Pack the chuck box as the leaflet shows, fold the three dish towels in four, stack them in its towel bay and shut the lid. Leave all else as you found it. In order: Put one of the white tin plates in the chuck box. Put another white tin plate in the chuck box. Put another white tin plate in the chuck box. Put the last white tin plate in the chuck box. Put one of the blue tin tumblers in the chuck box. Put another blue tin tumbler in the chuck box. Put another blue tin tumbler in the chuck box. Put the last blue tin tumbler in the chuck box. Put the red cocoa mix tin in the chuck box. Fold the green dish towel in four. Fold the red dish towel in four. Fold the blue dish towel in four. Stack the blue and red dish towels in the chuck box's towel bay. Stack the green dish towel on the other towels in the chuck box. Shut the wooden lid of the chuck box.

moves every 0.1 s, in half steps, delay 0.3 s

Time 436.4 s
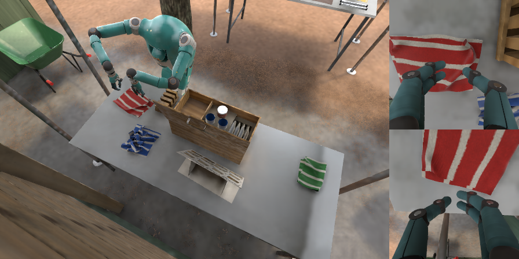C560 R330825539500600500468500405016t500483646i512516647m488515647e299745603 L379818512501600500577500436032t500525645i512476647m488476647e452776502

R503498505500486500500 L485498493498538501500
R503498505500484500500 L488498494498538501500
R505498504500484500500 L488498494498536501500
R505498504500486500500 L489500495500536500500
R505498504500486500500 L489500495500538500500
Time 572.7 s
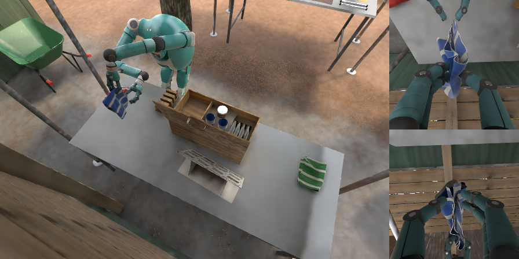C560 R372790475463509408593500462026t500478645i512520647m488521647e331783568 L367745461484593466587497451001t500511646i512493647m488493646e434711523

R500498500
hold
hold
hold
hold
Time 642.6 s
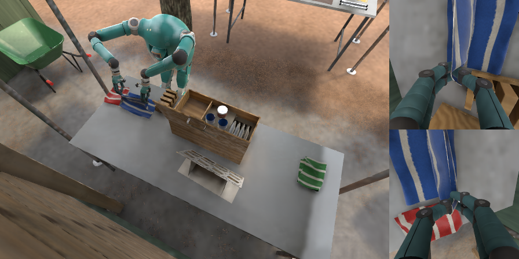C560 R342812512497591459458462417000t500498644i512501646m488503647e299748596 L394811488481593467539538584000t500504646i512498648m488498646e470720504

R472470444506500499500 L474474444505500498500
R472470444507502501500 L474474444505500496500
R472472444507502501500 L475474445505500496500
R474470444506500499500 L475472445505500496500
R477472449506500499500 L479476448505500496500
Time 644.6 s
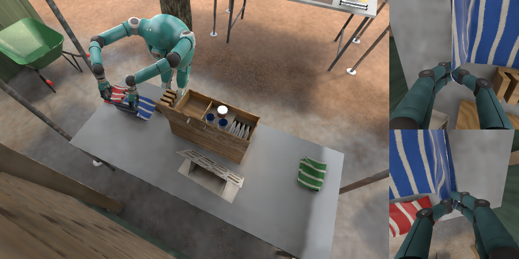C560 R330799488498595470458472414000t500498644i512501646m488503647e311743576 L383799465487596476541527587000t500504645i512498648m488498646e458726504

R517534536492502502500 L518534540495500504500e517492499
R517538536492500502500 L519536537494500505500
R516536535490500502500 L517536536494502505500
R517542536492500502500 L517540538494502505500
R514540535491500500500 L518538536493500503500
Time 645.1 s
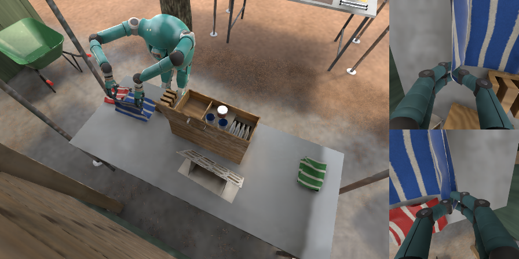C560 R335808498496593464458465416000t500498644i512501646m488503647e305745585 L388807476484594471539533586000t500504646i512498648m488498646e465723504

R516538535489500501500 L518538536493500503500
R516538535490500502500 L517540536494500505500
R516538535490500502500 L517540538492500506500
R516538535492500502500 L518538536492500506500
R516540535491500500500 L517538536493500503500e496518495
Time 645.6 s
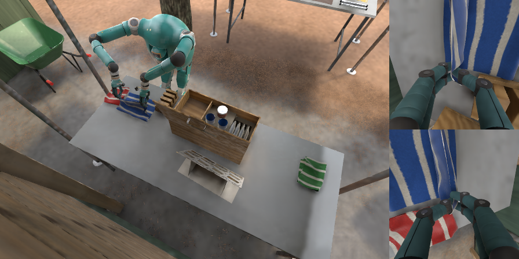C560 R340818508495589455459457420000t500498644i512501646m488503647e300750593 L393818485480591464538541583000t500504646i512498647m488498646e467723503

R516540535489500501500 L518538536493500503500e489526496
R514540535490500502500 L517538536492500506500e495532494
R516538535490500502500 L519540537492500506500
R516536535490500502500 L518538536491500504500
R515538533492500502500 L516536535493500503500
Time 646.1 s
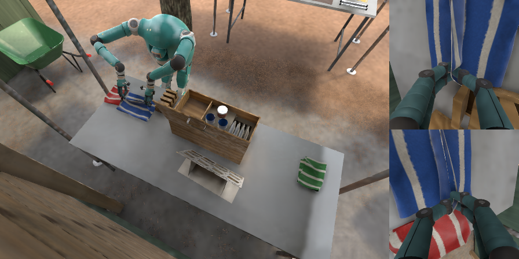C560 R344829517494585447459450424000t500498644i512500646m488503647e298757599 L397828495475587457536550579000t500504646i512498647m488498646e466729502

R507524521e499514512 L509522520
R503508507497500499500 L503508507498500501500
hold
hold
hold
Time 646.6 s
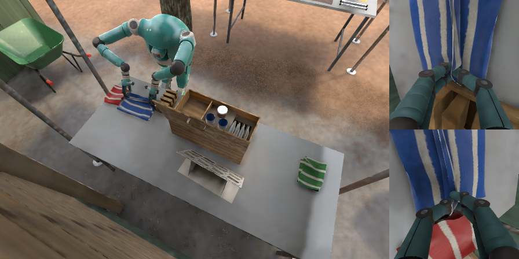C560 R348837524493581442460444427000t500498644i512500646m488503647e297765604 L401836502472583452534556576000t500504646i512498647m488498646e465739500

R504500509501500502500 L502500504
R508504518 L504502509
R510506522501502502500 L505504511
R510504522501502502500 L507504510
R510504522 L507502510
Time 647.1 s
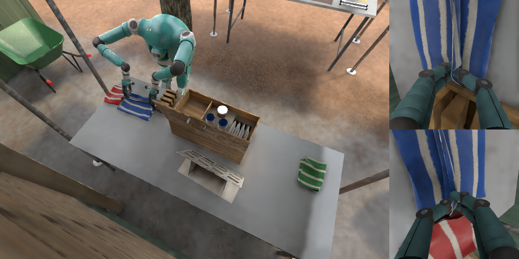C560 R348837526493581442460444427000t500498644i512500646m488503647e297765604 L401836503472583451534556576000t500504646i512498647m488498646e464739500

R510506522503500501500 L505502511
R510506522 L504502509
R512506521501500502500 L504502509
R506504513 L502502505
hold
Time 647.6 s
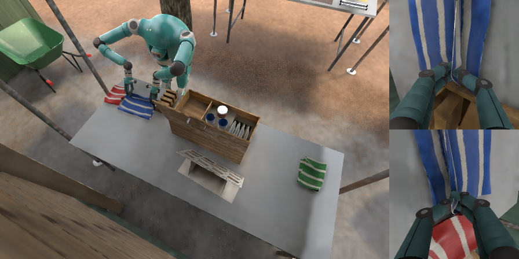C560 R351838531491582443460445427000t500498644i512500646m488503647e297767605 L403837505472583452534556576000t500504646i512498647m488498646e464741500

R500500500 L500500500
hold
Rt500524484 Lm500521488
Rt500515490i500489493m500486491 Lt500482488i500515491m500513492
Rt500496498i500506499m500503497 Lt500501496i500497497m500496498
Rt500483502i500516501m500515500 Lt500515500i500484499m500484500
Rt500480502i500518501m500517500 Lt500517501i500481500m500481501
Rt500479503i500520502m500517501 Lt500517502i500483501m500483502
Rt500490501i500510501m500508500 Lt500507501i500492501m500492501
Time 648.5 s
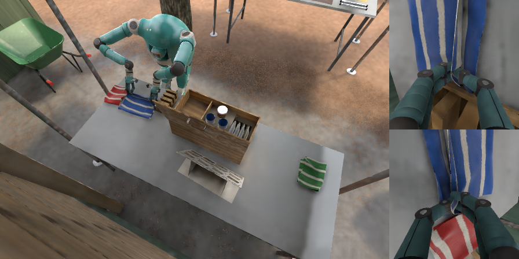C560 R352839534491582443461445427000t500497642i512502644m488505646e297768606 L403838506472583451534556576000t500506644i512496646m488496645e464741500

Rt500496501i500504501m500502501 Lt500501500i500498500m500498500
Rt500501500i500499500m500499500 Li500501500m500501500
Rt500502500
Rt500502500
hold
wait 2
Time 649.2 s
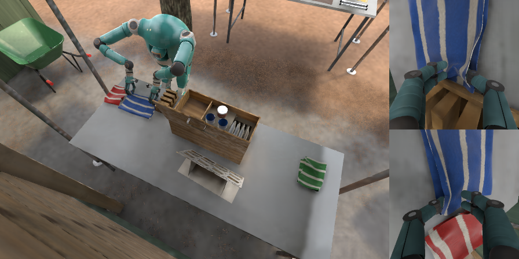C560 R352839534491582443461445427025t500478645i512520647m488520647e297768606 L403838506472583451534556576024t500521646i512480647m488480647e464741500

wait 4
R507492516506500499500 L507492516505500498500
R514480531514500498500e498476490 L513482529511500495500
R513466529518500496500e498462486 L512470527514500492500
R508458518521502497500e497458484 L511464519516500491500
R506454508521500497500e501454482 L505456511516500491500
R503452501521500497500 L502454505516500491500
R498452495521500497500 L498454496517500490500
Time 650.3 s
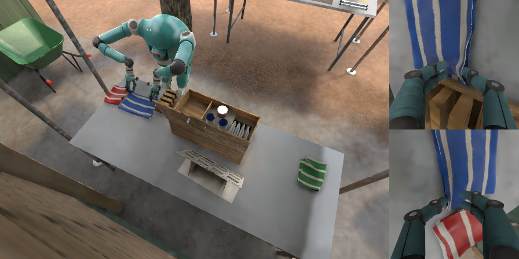C560 R354835539492586450460451422024t500479646i512520647m488520647e297764604 L405834511476587457536549579024t500521646i512480647m488480647e465737500

R496454486521500497500 L496456491517500490500
R494456477519500498500 L490458483516500491500
R491458471519502498500 L489460476514500492500
R489462467518502501500 L488460473514500492500
R489464467518500501500 L488462473514500492500
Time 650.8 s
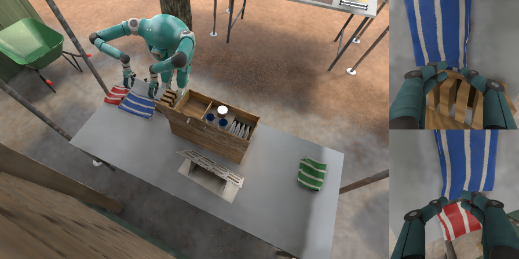C560 R354822539494594467459468415024t500479646i512520647m488520647e297752599 L406822512483594471540533586024t500521646i512480647m488480647e469723503

R489462467517500499500 L488462473514500492500
R490466469515500500500 L488466475514500492500e497488503
R493480481509500500500 L493480485508500494500
L498494495
R500498500
